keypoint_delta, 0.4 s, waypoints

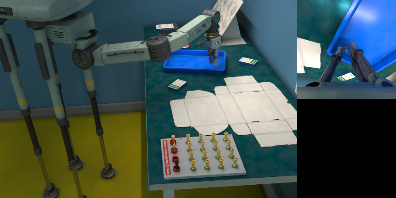R 297 778 1594, 12 99 6, -34 -2 94, 22. Base. Camera 839, -3 53 85, 100 7 0

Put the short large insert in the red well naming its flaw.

R501501498506499502496501498
